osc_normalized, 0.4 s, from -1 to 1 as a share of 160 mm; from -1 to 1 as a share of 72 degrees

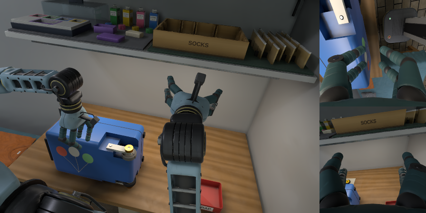R 420 -393 515, 99 5 -10, 4 -99 -10, 112, tips 19 -66 131, 19 66 131, -19 66 131, -19 -66 131. L 363 -51 279, 1 0 -100, -99 10 -1, 26, tips 19 21 131, 19 -21 131, -19 -21 131, -19 21 131. Base. Camera -54 -414 774, 81 18 -56, 27 -96 8

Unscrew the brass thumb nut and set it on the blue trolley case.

[0.022, -0.011, -0.014, 0.000, 0.000, 0.000, -1.00, 0.000, 0.000, 0.000, 0.000, 0.000, 0.000, 0.000, 0.000, 0.000, 0.000, 0.000, 0.000, 0.019, -0.011, -0.007, 0.001, 0.003, 0.000, 0.52, 0.000, 0.000, 0.000, 0.000, 0.000, 0.000, 0.000, 0.000, 0.000, 0.000, 0.000, 0.000, 0.401, -0.173, -0.150]
